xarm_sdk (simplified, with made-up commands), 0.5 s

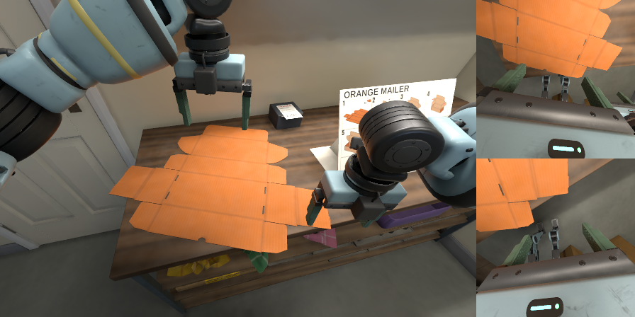R 391 -193 966, -1 -1 -100, -1 -100 1, 99. L 525 60 1107, 0 0 -100, -10 -100 0, 110. Base. Camera 194 2 1320, 72 3 -69, 4 -100 0
right.set_servo_cartesian([390.6, -193.2, 966.1, 179.3, 0.6, -0.5])
right.set_gripper_position(765)
left.set_servo_cartesian([525.5, 59.8, 1107.4, -180.0, 0.1, -5.7])
left.set_gripper_position(850)
base.move(0.0, 0.0, 0.0)

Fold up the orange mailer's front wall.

right.set_servo_cartesian([345.9, -78.3, 932.7, 178.9, -2.2, -4.5])
right.set_gripper_position(224)
left.set_servo_cartesian([573.1, 63.9, 1037.5, -179.7, -0.1, -39.8])
left.set_gripper_position(819)
